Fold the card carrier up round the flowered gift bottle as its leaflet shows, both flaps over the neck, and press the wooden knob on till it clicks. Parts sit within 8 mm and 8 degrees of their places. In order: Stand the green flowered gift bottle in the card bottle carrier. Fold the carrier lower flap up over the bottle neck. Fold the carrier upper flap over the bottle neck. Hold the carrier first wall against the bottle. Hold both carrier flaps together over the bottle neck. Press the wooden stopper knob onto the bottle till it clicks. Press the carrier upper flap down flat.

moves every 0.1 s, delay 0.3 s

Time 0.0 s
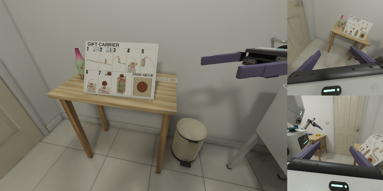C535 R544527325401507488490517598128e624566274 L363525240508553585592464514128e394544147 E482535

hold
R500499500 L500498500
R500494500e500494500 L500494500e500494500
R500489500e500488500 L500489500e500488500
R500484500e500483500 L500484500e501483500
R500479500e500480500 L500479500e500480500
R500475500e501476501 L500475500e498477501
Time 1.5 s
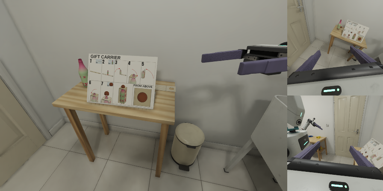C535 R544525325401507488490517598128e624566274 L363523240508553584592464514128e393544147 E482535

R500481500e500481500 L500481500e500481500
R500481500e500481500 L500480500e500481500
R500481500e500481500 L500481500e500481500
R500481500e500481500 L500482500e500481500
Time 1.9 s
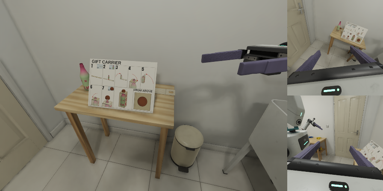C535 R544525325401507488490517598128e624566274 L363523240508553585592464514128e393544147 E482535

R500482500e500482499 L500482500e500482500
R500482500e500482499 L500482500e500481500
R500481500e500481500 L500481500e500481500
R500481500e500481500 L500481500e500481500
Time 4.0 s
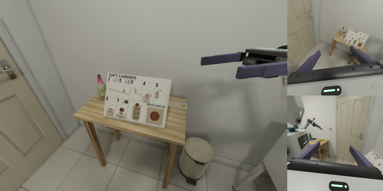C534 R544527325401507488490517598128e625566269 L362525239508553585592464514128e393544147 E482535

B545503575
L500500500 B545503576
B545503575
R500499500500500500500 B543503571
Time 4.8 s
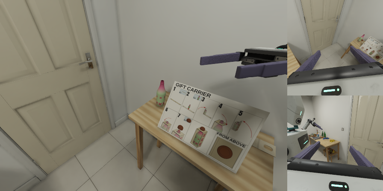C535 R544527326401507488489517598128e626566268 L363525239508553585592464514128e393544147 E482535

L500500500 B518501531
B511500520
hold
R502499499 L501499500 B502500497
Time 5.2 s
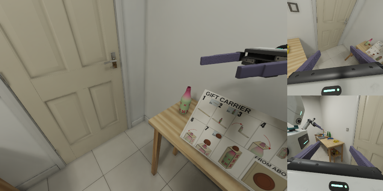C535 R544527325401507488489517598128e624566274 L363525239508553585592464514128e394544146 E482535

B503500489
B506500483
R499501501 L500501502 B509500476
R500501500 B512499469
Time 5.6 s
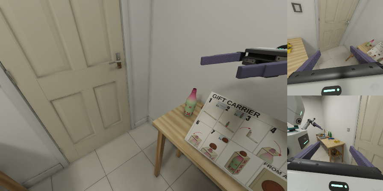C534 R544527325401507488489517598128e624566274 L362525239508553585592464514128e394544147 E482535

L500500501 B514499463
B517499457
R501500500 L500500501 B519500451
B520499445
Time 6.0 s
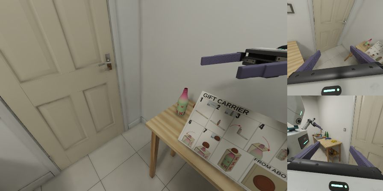C534 R544527325401507488490517598128e623566275 L363525240508553585592464514128e395544144 E482535

B522499440
B524498435
R500500501500501500500 L500500501 B525498431
B526498428
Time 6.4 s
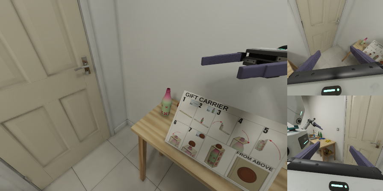C535 R544527325401507488490517598128e624567274 L363525240508553585592464514128e394544147 E482535

B528498425
B529498422
B530498419
B530498418
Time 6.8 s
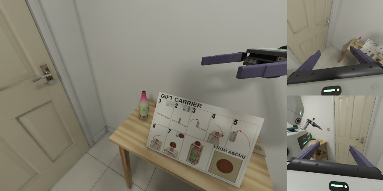C535 R544527325401507489491517598128e624567273 L363525240508553585592464513128e394544147 E482535

R501500499 B530498418
B530498418
B530498418
B530497418
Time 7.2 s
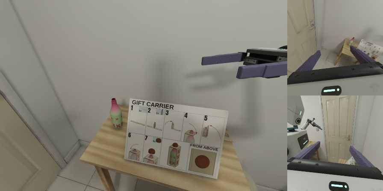C535 R544527325401507489491517598128e622567275 L363525240509553584592464513128e396544142 E482535

B529497420
B528498423
B527499426
B527499429
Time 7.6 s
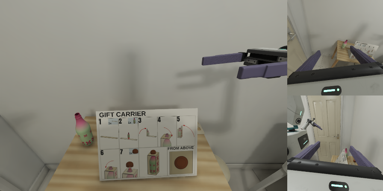C535 R545527325401507489491517598128e624567273 L363525240509553585592464513128e394544147 E482535

B525498433
B523498437
R500500500 B521499441
B520499447
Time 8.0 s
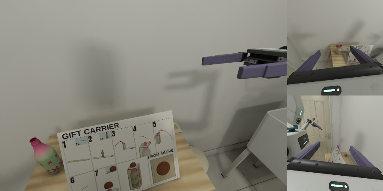C535 R545527325401507489491517598128e623567275 L363525240509553584592464513128e396544143 E482535

B518499453
B515500459
R500500499500499500500 B512500465
L500500498 B510500472
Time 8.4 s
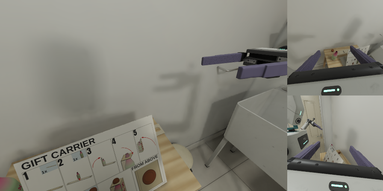C535 R544527325401507489491517598128e623567274 L363525240508553584592464514128e395544144 E482535

B508500478
B506500485
R499500500 L500499498 B503500492
hold
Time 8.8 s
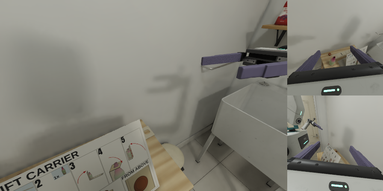C535 R544527325401507489490517598128e624567274 L363525240508553584592464514128e394544147 E482535

hold
hold
hold
E502501
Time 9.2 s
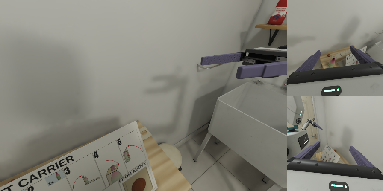C535 R544527325401507488490517598128e624567274 L363525240508553585592464514128e394544147 E482535

E519508
E548521
E580535
E600544
E601544
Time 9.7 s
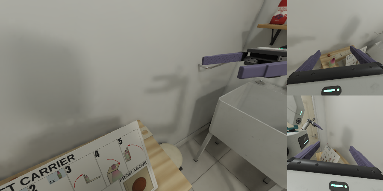C535 R546527324401507490492517598128e625566271 L363525242510553584592464512128e392544149 E484535

E581535
hold
hold
hold
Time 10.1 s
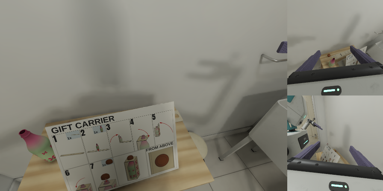C545 R577524302404507528528517594128e631563224 L377522293540553575590464477128e370541195 E505545

hold
hold
hold
hold
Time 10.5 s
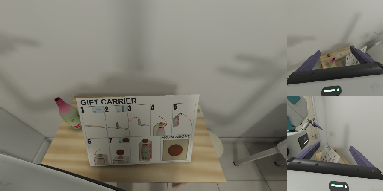C549 R588523289410507543543517589128e628562203 L388520313552553567585464463128e366539217 E515549

R499504505500499497472 L504507502499502502460
R498510511500497494500 L508514504498503505460
R496516519499496491500e506486517 L513523508497505509460
R495521524499495488500e505490529 L517531510496507511460
R494525528499494486500 L520536512495508512468
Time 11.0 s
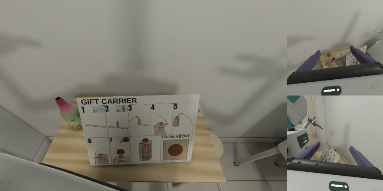C549 R588524291410510542543515589128e628561203 L390522314552555566585465461128e366539218 E515549

R494527531498493485500 L521538512494509514500
R494527532498493484500 L522539512494509515500
R494528532499493483500 L522539513494509514500
R495528531499493483500 L521539512495509514500e495494524
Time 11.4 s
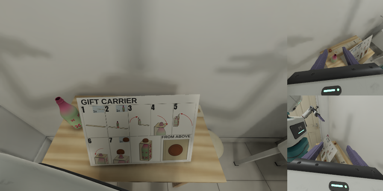C549 R585532300409525535538510592100e630556215 L396534318549565558586475455065e365538221 E515549

R495527531499494484500 L521539512495509514500
R495527532499494484500 L520541512495508513500
R496527532499493483500e486484537 L517545511496507511500
R495527531498493483500e486479534 L512547509497505507500
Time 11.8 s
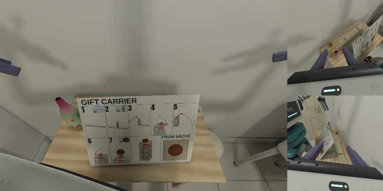C549 R583547315416550522527504596100e627555237 L407554324538582543582492443064e362534229 E515549

R496527531499493483500e484478532 L508547506499502503500
R497526532499493484500 L504538504500500501500
R497526533499494484500 L502524502
R497527532499494484500 L501513501
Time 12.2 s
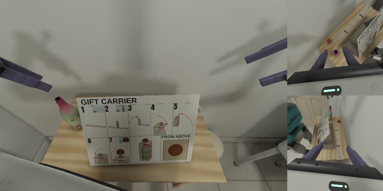C549 R580558329429570511516501599100e620547254 L414574328530589535577499436064e361532239 E515549

R497526531500493484500 L500506500
R498520525500495487500 L499502500
R499513517500497491500
R500507509500498495500
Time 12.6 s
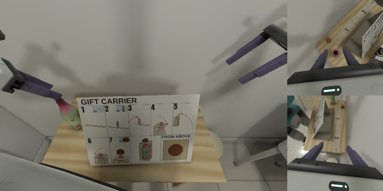C549 R579570343447585502505500600100e608539269 L415584329529589535577500436064e361531239 E515549

R500503504
R499501502
hold
hold
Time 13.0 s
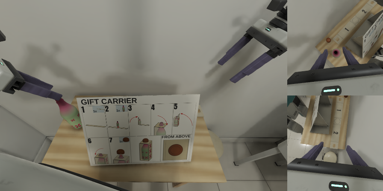C549 R579575349457591499500501600100e598533278 L415584329529589535577500436064e362531239 E515549

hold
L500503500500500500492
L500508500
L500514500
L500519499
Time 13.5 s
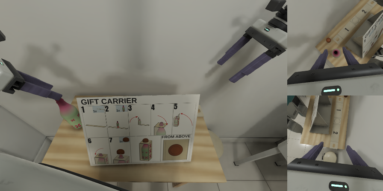C549 R579575350458591500500500600100e597533278 L415584329529589535577500436064e362531239 E515549

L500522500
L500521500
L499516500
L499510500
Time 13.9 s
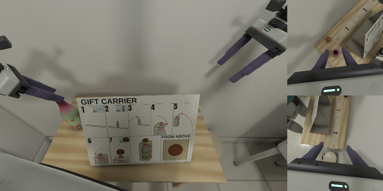C549 R579575350457590500500500600100e597533278 L415588329530589535577500436056e362530238 E515549

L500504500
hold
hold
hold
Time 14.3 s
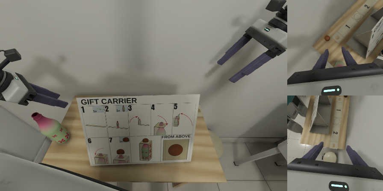C549 R579575350457590500500500600100e597533278 L415597329530589535577500436056e362530239 E515549

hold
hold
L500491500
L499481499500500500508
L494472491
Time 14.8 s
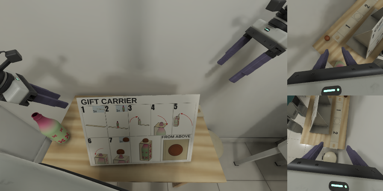C549 R579575350457590500500500600100e597533278 L415597329529589535577500436056e362530239 E515549

L487469480e503501474
R500500500 L480480468e506503457
L476493462e511501451
L480499469e511501459
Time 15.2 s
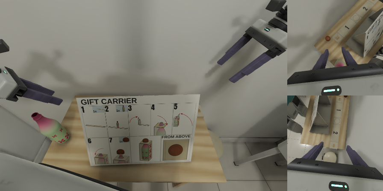C549 R579575350457590500500500600100e597533278 L413588326529589535577500436056e362529236 E515549

L488500481e508501477
L494500490e504502488
L497500495
hold
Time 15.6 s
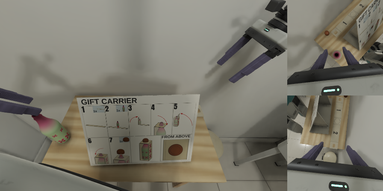C549 R579575350457590500500500600100e597534278 L404584313529589536577500436064e366530217 E515549

hold
hold
L500503500500500500492
L500508500
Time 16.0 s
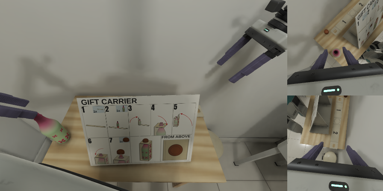C549 R579575350457590500500500600100e597534278 L403585311529589535577500436064e367531214 E515549

L500514500
L499519500
L499521500
L500521499
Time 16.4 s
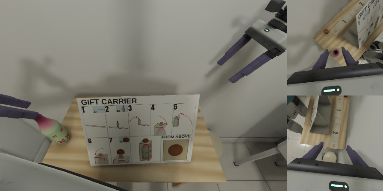C549 R579576350457590500500500600100e597534278 L403587311530589535577500436057e367531214 E515549

L500516499
L500509500
L500504500
hold
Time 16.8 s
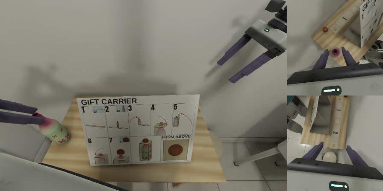C549 R579576350457590500500500600100e597534278 L403596310530589535577500436056e367531213 E515549

L500500500
hold
L500500500500500500460
L500500500500500500460
L500500500500500500460
hold
L500500500500500500464
